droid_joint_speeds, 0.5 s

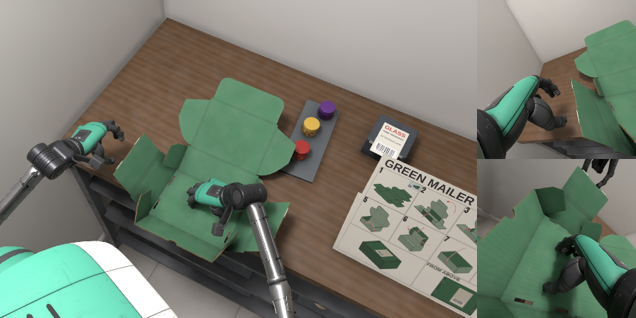R joints 46 11 -47 82 60 -74 -40, 476 71 16, 0 1 -100, 10 100 1, 79, tips 15 -1 124, 21 91 125, 4 94 125, -13 94 121, -28 95 107. L joints -9 46 18 129 37 -63 37, 473 339 135, 30 -19 -93, -93 -25 -25, 49, tips 15 -16 124, 24 -78 125, 6 -82 125, -10 -40 66, -22 -39 60. Torso joints 271. Base. Camera 39 -180 1124, 48 19 -85, 45 -89 5

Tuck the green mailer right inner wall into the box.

[0.00, 0.00, 0.00, 0.00, 0.00, 0.00, 0.00, 0.20, 0.000, 0.000, 0.000, 0.000, 0.000, 0.000, 0.000, 0.000, 0.000, 0.000, 0.000, 0.000, 0.000, 0.000, 0.000, 0.91, 0.34, -0.58, -0.62, 1.15, -0.10, -1.02, 0.58, 0.000, -0.001, 0.000, 0.000, 0.005, 0.000, 0.000, 0.008, 0.000, 0.000, 0.000, -0.002, 0.000, 0.000, 0.000, 0.000, 0.000, 0.000, 0.000]
